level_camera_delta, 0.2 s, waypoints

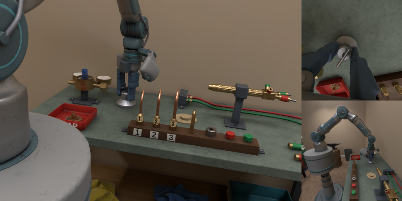R -44 364 978, 0 100 0, 73 0 -68, 37. Camera 404, 3 36 93, 100 -9 0

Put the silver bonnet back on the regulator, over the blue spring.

R501501500501500499463
